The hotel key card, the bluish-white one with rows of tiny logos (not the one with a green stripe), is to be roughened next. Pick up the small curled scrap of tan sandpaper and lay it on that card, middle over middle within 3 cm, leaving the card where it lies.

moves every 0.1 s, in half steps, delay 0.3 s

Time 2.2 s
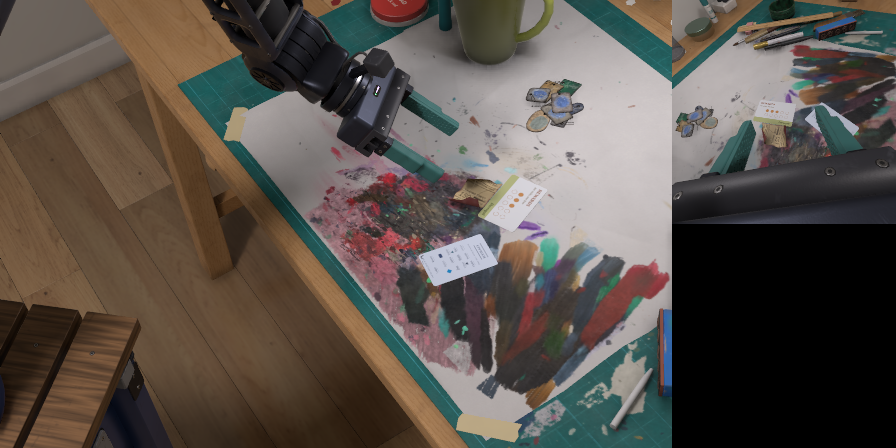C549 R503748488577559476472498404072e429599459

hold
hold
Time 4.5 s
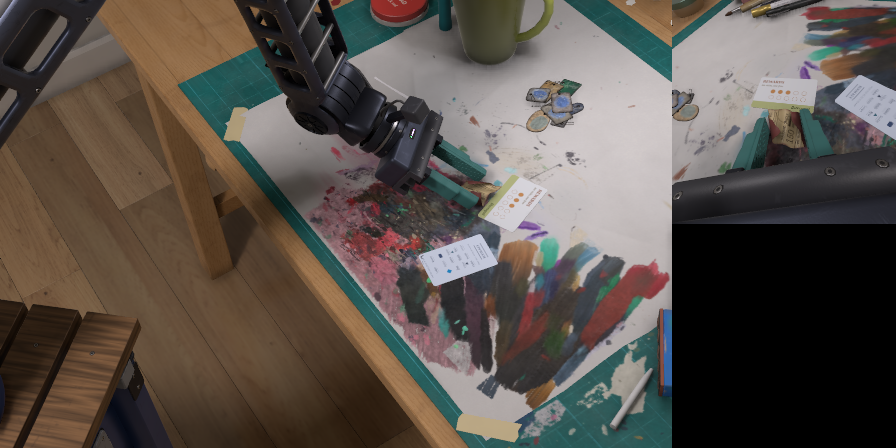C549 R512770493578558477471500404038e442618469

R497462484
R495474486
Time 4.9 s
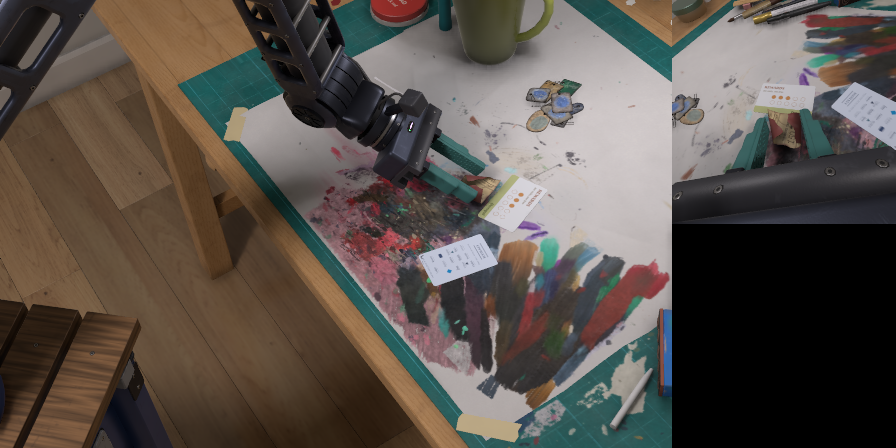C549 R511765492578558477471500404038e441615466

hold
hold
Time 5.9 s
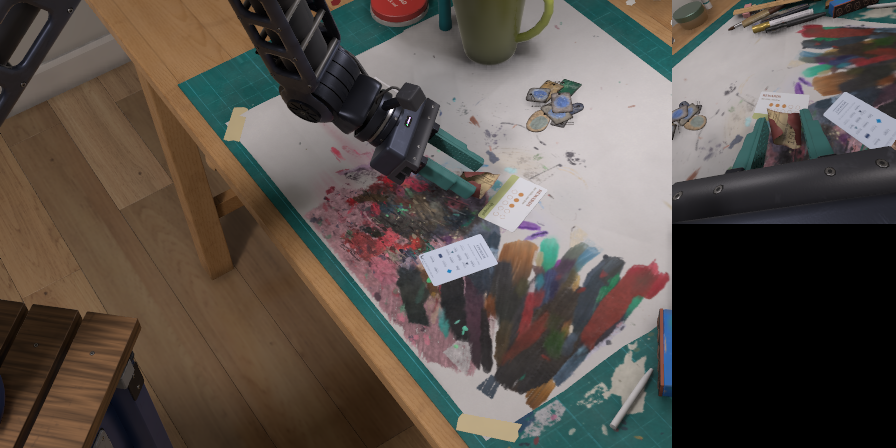C549 R511762490578558477471500404038e439611464

R474508398e511482453
R476530408500500502500
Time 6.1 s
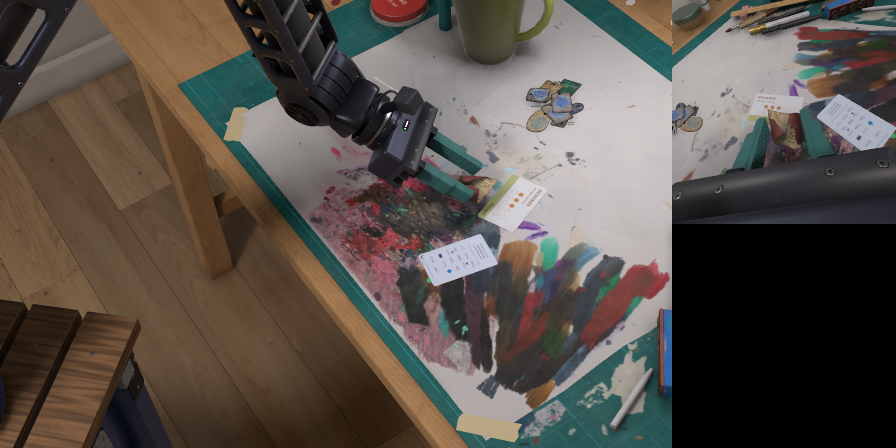C549 R510761487578558477471500404038e438610463

R482546433
R490550463
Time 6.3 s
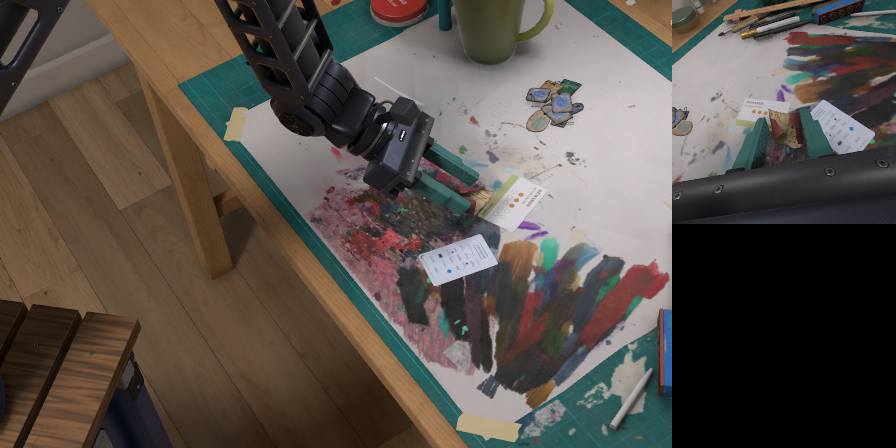C549 R507760477577559477471500404038e438607457

R495540484
R498522498
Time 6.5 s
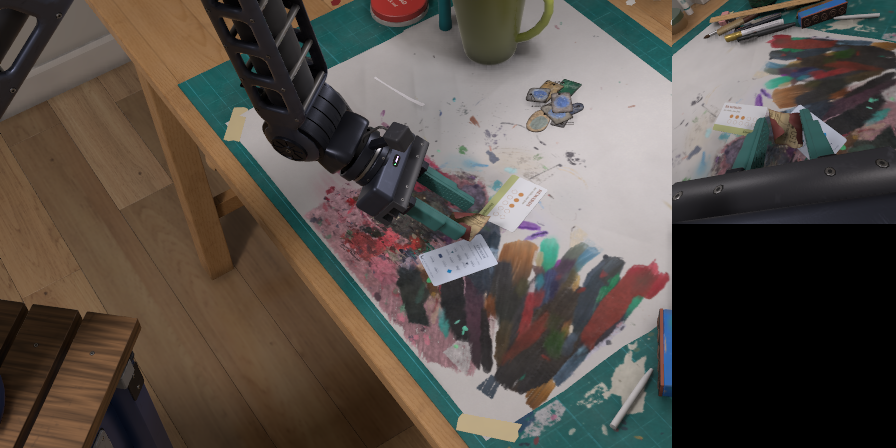C549 R506761471577559477471500404038e439607455

hold
hold
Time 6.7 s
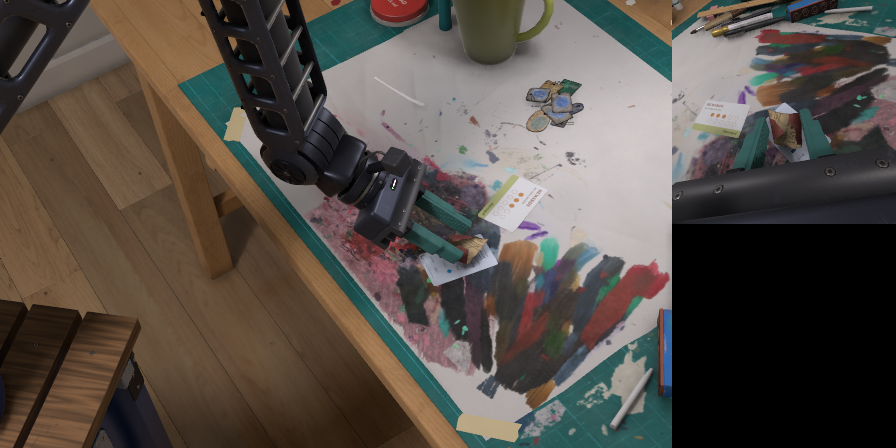C549 R505766466577559477471500404038e443610455

R500500500
hold
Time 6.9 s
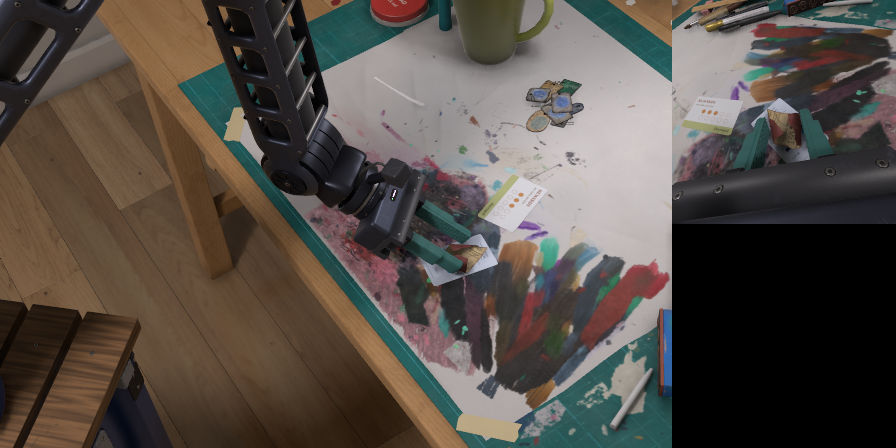C549 R505769466577559477471500404038e444612456

R500500500500500500525
hold
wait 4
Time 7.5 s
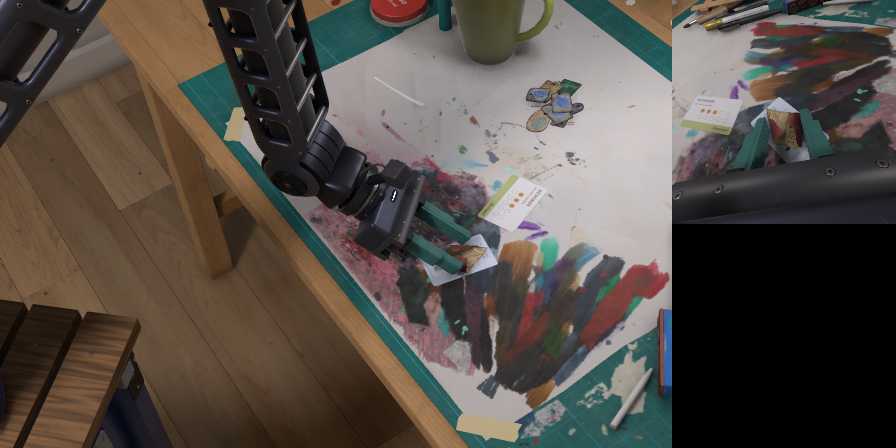C549 R505769466577559477471500404038e444612456

R500498500500500500504
R498486500
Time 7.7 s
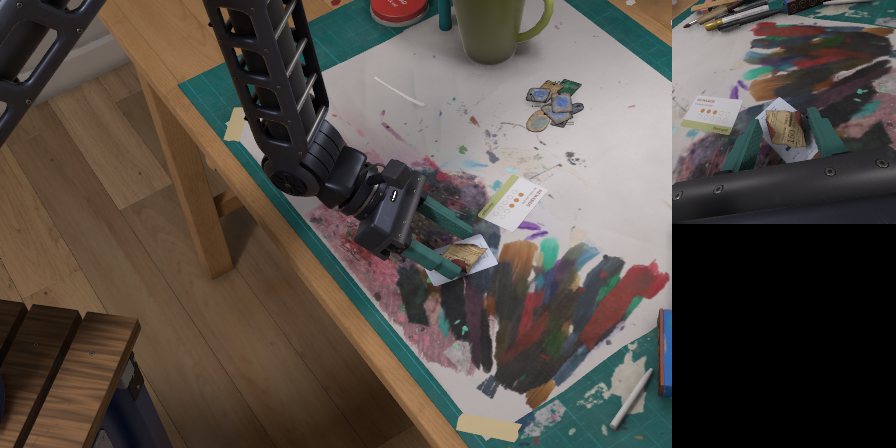C549 R505769466577559477471500404063e444612456

R494468502500500500520
R482440505
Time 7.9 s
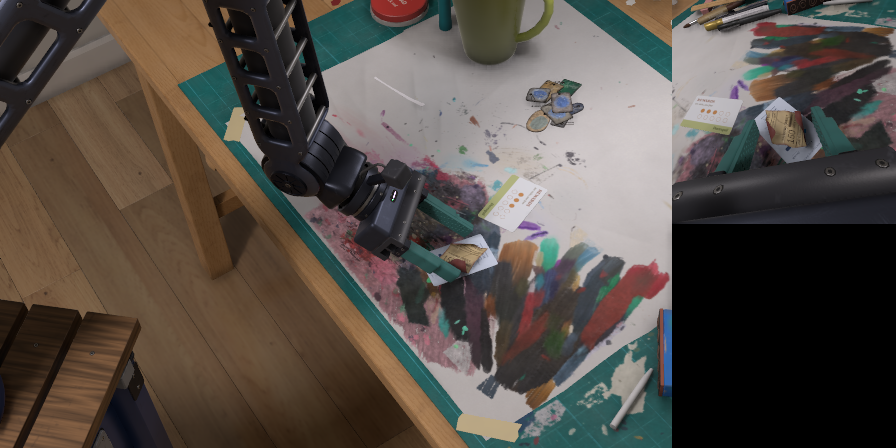C549 R505769466577559477471500404067e444612456

R471418510500500500519
R459404513e423420475
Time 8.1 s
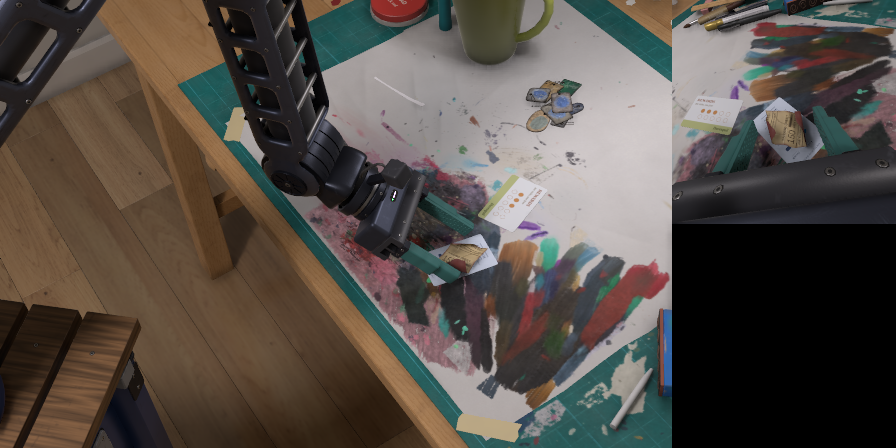C549 R505768466577559477471500404077e443610456

R453406515500500500504
R457426511
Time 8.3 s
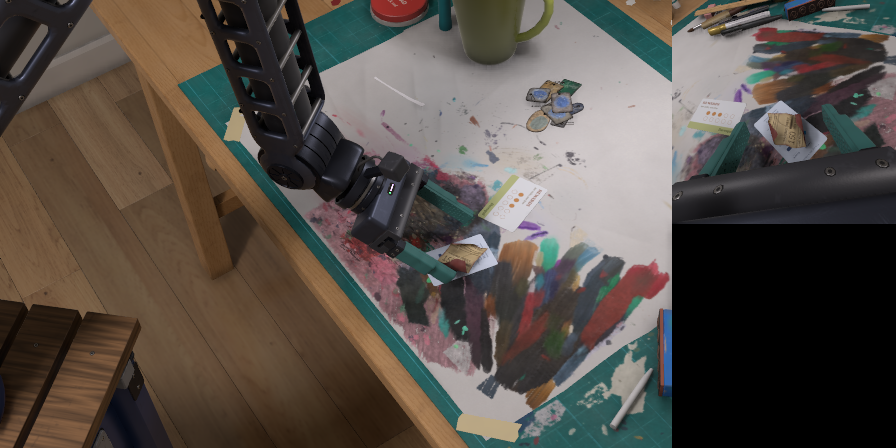C549 R503763466577559477471500404097e438605454

R467448510
R484474505
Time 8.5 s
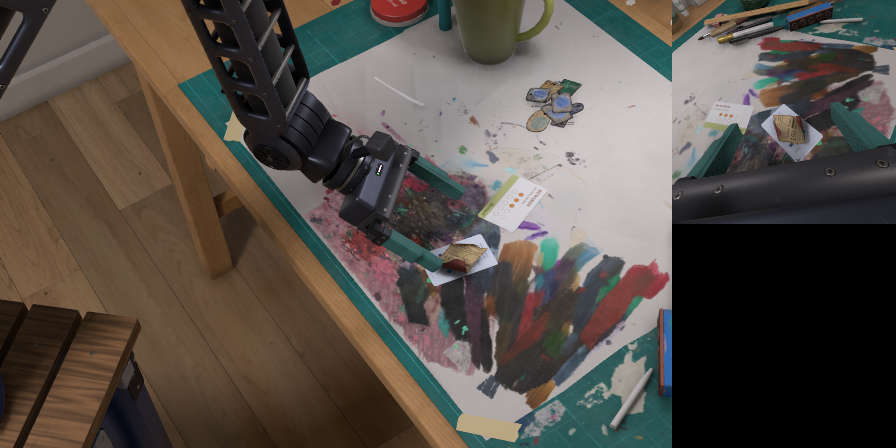C549 R499754468577560477471500404110e431597452

hold
hold
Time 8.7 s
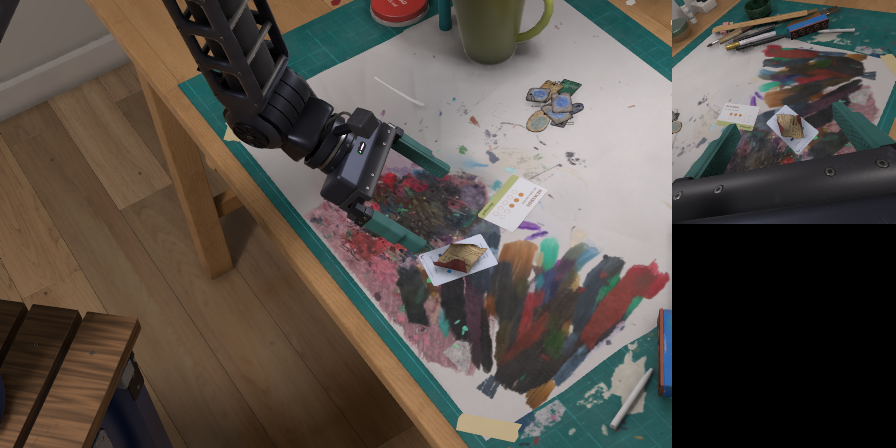C549 R495747469577559477472500404110e426593450

hold
hold
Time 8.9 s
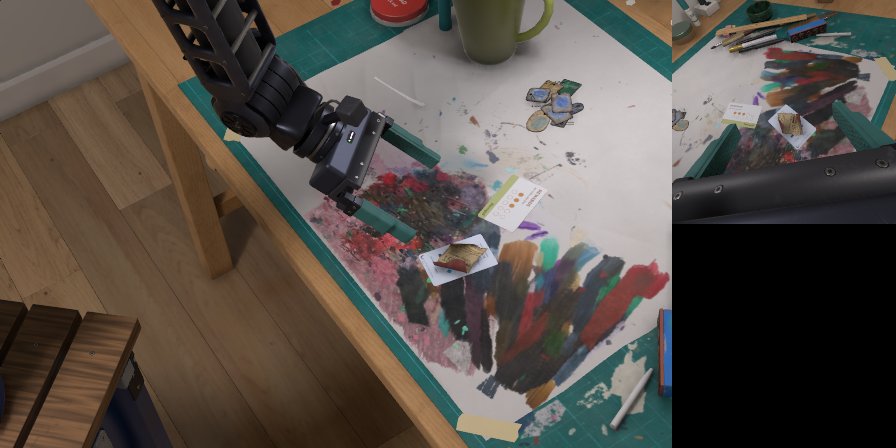C549 R494745469577559477471500404110e424592450

hold
hold
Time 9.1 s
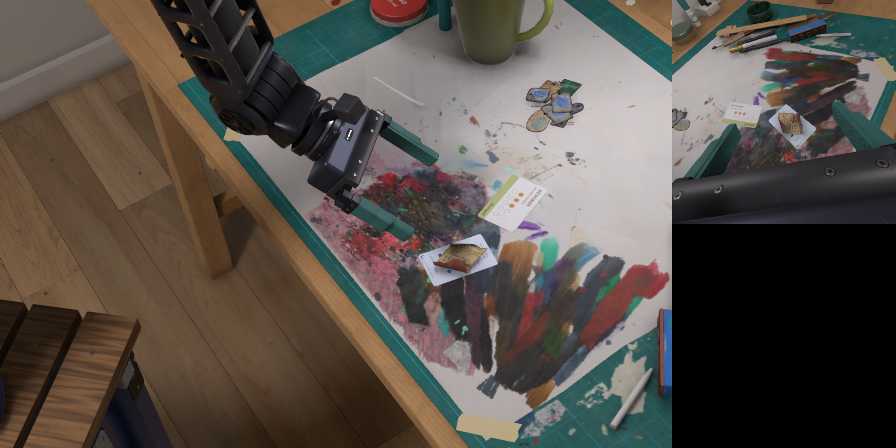C549 R494745469577559477471500404110e424592450

hold
hold
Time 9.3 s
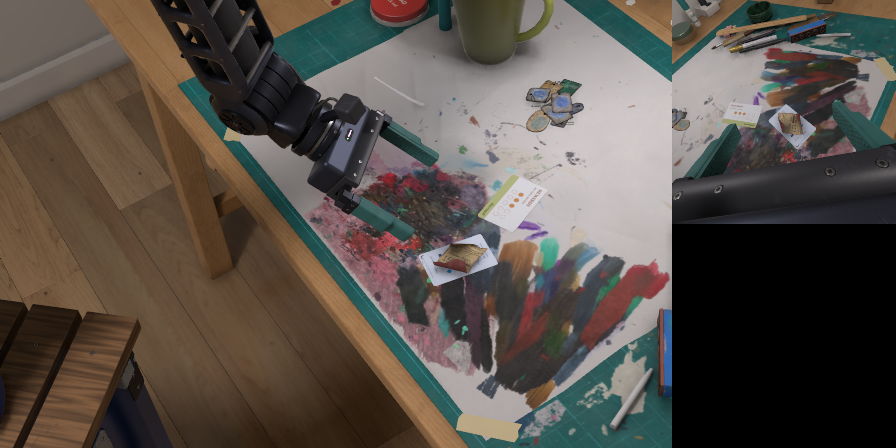C549 R494745469577559477471500404110e424592450

hold
hold
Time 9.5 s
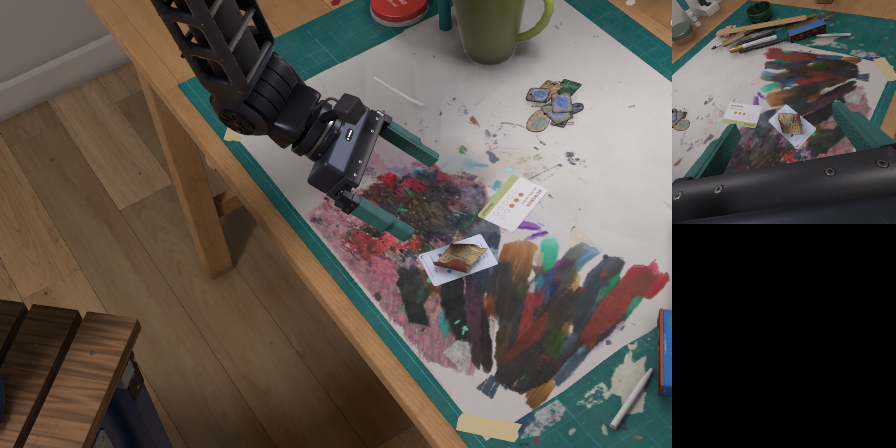C549 R494745469577559477471500404110e424592450

hold
hold
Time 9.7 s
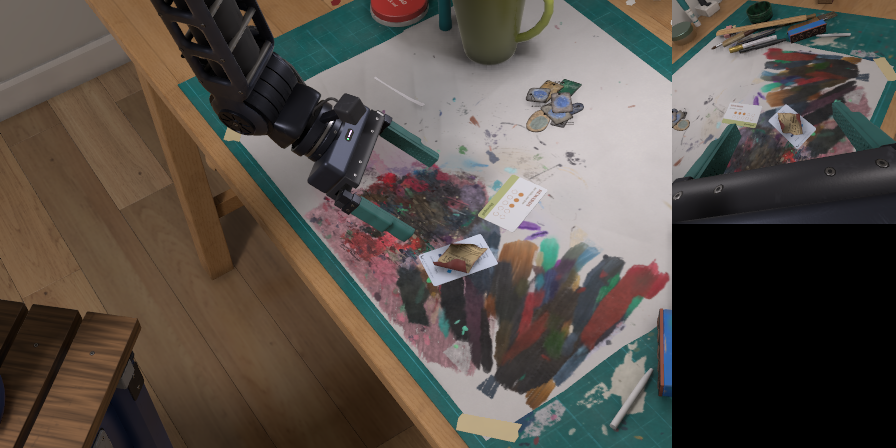C549 R494745469577559477471500404110e424592450

done
